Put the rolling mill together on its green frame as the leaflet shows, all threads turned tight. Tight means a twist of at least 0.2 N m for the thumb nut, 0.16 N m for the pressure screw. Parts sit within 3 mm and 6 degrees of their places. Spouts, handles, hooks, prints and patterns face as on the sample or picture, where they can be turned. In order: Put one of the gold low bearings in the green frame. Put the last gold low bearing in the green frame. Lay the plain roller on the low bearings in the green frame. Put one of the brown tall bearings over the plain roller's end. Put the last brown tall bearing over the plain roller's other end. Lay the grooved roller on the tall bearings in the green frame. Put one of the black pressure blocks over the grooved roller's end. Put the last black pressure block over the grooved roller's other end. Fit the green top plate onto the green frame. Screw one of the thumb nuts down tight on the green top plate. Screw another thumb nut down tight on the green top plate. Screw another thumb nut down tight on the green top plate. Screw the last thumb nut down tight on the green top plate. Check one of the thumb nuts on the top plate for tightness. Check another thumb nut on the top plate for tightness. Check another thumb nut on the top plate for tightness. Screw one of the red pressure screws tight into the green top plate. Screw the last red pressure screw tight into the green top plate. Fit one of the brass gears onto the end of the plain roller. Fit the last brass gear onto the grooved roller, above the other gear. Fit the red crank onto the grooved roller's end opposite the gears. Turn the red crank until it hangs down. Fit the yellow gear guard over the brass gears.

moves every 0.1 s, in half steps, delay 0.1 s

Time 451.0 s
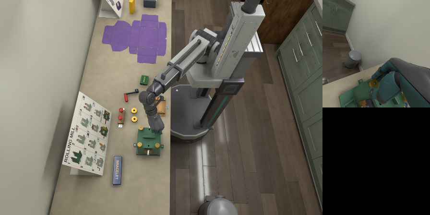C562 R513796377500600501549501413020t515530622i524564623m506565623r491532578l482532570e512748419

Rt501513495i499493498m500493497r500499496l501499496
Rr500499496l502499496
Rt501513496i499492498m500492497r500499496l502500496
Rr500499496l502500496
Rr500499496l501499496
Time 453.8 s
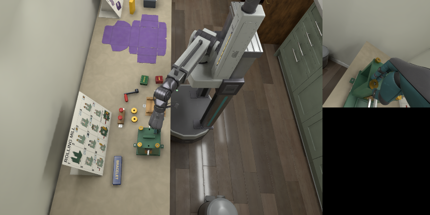C562 R514796377500600500475500403019t506531621i525562623m506566623r492528565l483531556e530749426

R492470502500494500500t503494500i499507500m500506499r500500503l500499503
R488462502500488500500t505499500i499505500m500502499r500501505l500500506
R475464502500480500500t506498501i500506500m500503500r499501506l499500505
R463472504499472498500t505497501i500504500m500504501l499501508
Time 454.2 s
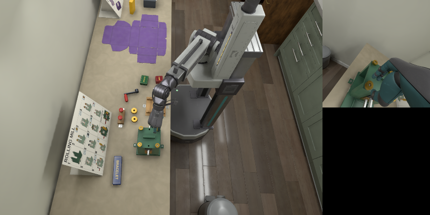C562 R512790377500600500480500402026t509527621i524567623m506570622r492529569l483531560e529744426

R453484503499466498500t504497501m500503501r500501503l500501505
R448494502500464500500t503498500i500502500m500501500r500501503
R444500504500464500500m500498500r500501503l500501502
R445502505500462500500r500501503l500501502
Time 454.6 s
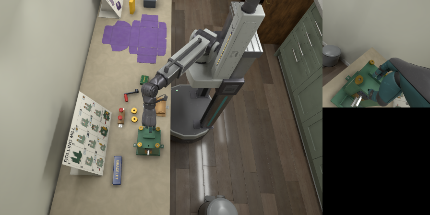C562 R502787377500600500505500400033t514524622i524571623m506573623r492530574l482531566e515741424

R447506505500462500500r500501503l500501502
R449512504500464500500l500501504
R457520504500468500500
R465526503500474500500l500500502
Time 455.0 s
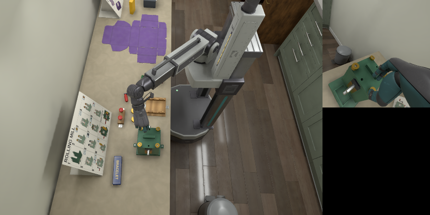C562 R492789378500600500532500405032t515524622i524571623m506571623r492531577l482533569e499742421

R478530503500482500500l500500501
R488530502500490500500t500501500i500497500m500497500l500500501
R494522502500496500500t500505500i500494500m500494500
R499514503i500493500m500494500
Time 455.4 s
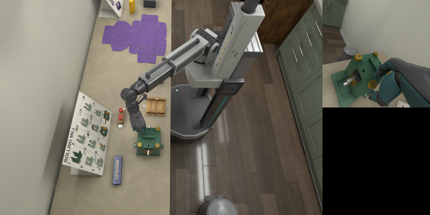C562 R488795378500600500543500410030t515525622i524570623m506570623r492531578l482532570e491747419

Rt500504500i500494499m500494499
Rt500504500
Rt500504500i500499500m500499500
Rt501502499i499499500m500498499
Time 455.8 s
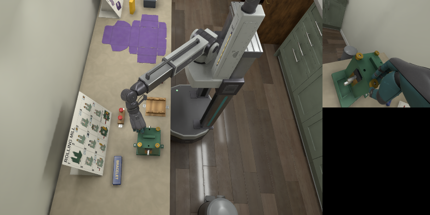C562 R488797378500600500543500410020t515529622i524564623m506565623r492531578l482532570e491748419

Rt501508497i499495499m500495498r500499498l501500499
Rt502516494i498490498m500490496r500499496l501499496
R497498503500506500500t502520492i498488497m500488495l502499496
R499498503500542500500r500499496l502499496
R499498503502580499500t503520493i498487497m499488496r500499496l501500496
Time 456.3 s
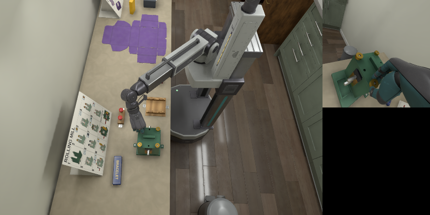C562 R488797378500600500542500409018t515531621i524564623m506564623r492531575l483532567e491748419

R501498502500600500500t504522491m499487495r500499496l501499496
R501498502498598501500t508525490i498486496m499485494r500499496l501499496
R499498503498564501500t512528488i498486496m499483492r500499496l501500496
Rt512528487m499480491r500499496l500500497
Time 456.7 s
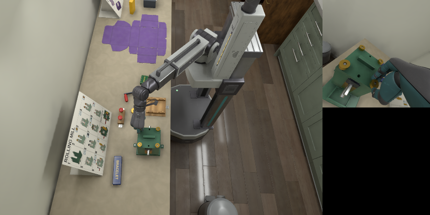C562 R489797378501600501479501402016t510532621i524560622m506565623r492529571l484530562e507749424

Ri497489496m499479490r500499496l500500498
Ri497488496r500500496l500500498
R498498501500504500500
R498498501500516500500
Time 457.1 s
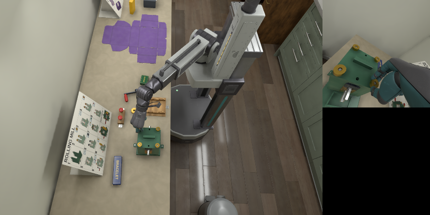C562 R489797378501600500469500405015t512533621i525561622m506565623r492528567l483530558e510749425

R498498501500530500500t510527487i496487496r500500497
R498498501500536500500
R496498501500536500500
R496498501500524500500t513528487
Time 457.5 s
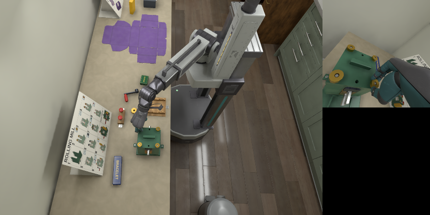C562 R489797378501600500453500412015t510533621i525560622m507565623r492528565l483531557e514749424

hold
Rt516528486
hold
Rt513522491i497491497m499484493
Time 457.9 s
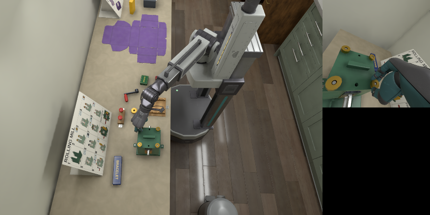C562 R489797378501600500445500417015t509532621i524559622m507565623r492528564l483531556e516749423

Rt504508498i499497499m499495498r500500499
Rt499500500i500501500m500501500r500500501
R495498504t499500500r499500500
R495496504t500500499i500501500m500501500r500500499
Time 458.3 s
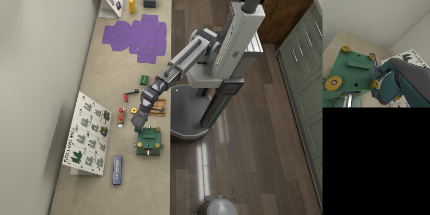C562 R489796378500600500444500417018t508531621i525561622m506567624r492528565l483531557e516749423

R495492504t501500500r500500499
R497486503t501498500i499502500m500503500
R497472499500496500500t503493500i499506500m500506500r500500503l500500502
R499462492500490500500t503497500i499504500m500501499r499501505l499500505
